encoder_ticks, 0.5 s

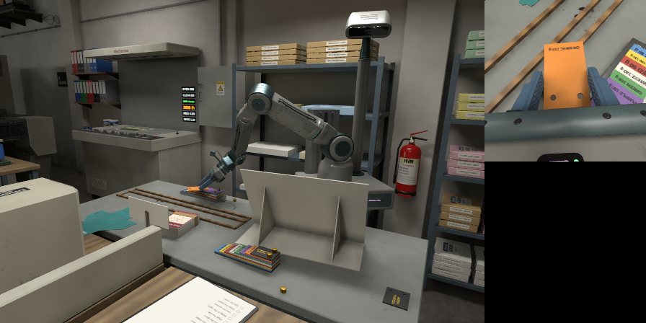R joints 86 54 -37 113 -48 -54 -137, -119 -585 81, 9 -77 -63, -99 -11 0, 57. Torso joints 613. Base. Camera 1346 -495 539, -97 7 -23, 7 100 1
3030,2666,1630,3338,1499,1429,489,57,613,0,0,2048

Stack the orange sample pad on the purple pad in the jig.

2907,2631,1593,3456,1850,1594,490,45,614,0,0,2048
